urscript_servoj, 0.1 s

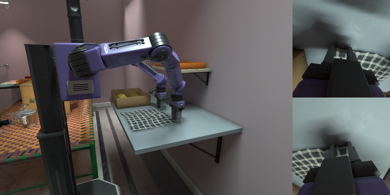R joints 106 19 41 80 -46 -61 63, 557 -146 815, -1 0 -100, -3 -100 0, 41. L joints 100 12 49 72 -47 -67 67, 567 86 814, -1 0 -100, 1 -100 0, 40. Torso joints 749. Base. Camera 65 -902 1191, 35 90 -26, 93 -37 -1
servoj([1.8442, 0.3258, 0.7179, 1.4012, -0.7990, -1.0648, 1.1031]) # right
rq_move(144) # right
servoj([1.7375, 0.2163, 0.8553, 1.2553, -0.8151, -1.1780, 1.1757]) # left
rq_move(145) # left
set_torso([0.749])
set_base([0.000, 0.000, 0.0000])

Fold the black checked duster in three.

servoj([1.8294, 0.3186, 0.7159, 1.3856, -0.8019, -1.0565, 1.0957]) # right
servoj([1.7223, 0.2099, 0.8526, 1.2373, -0.8182, -1.1705, 1.1651]) # left
set_base([0.000, 0.000, -0.0003])
